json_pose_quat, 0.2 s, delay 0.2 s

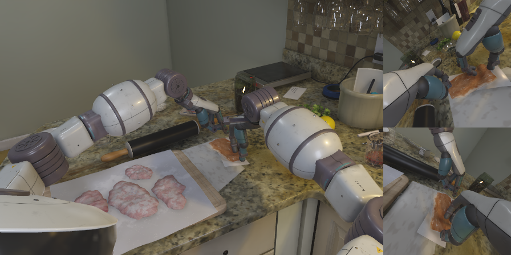R 944 -114 21, -1 0 -100, 89 46 0, 32, tips 21 31 153, 30 84 154, 6 84 154. L 1008 14 37, 1 0 -100, -77 64 0, 0, tips 44 -95 118, 40 -131 153, 7 -49 80. Camera -8 -280 636, 83 29 -47, 29 -95 -6
{"right": {"position": [0.944, -0.114, 0.021], "rotation": [0.004, -0.518, -0.856, 0.000], "gripper": 0.032, "thumb": [0.021, 0.031, 0.153], "index": [0.030, 0.084, 0.154], "middle": [0.006, 0.084, 0.154]}, "left": {"position": [1.008, 0.014, 0.037], "rotation": [0.002, -0.425, 0.905, -0.001], "gripper": 0.000, "thumb": [0.044, -0.095, 0.118], "index": [0.040, -0.131, 0.153], "middle": [0.007, -0.049, 0.080]}}

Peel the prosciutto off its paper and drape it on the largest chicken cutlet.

{"right": {"position": [0.949, -0.112, 0.017], "rotation": [0.003, -0.517, -0.856, 0.000], "gripper": 0.019, "thumb": [0.021, 0.039, 0.153], "index": [0.030, 0.078, 0.154], "middle": [0.006, 0.076, 0.154]}, "left": {"position": [1.009, 0.014, 0.037], "thumb": [0.044, -0.096, 0.117], "index": [0.040, -0.136, 0.150]}}
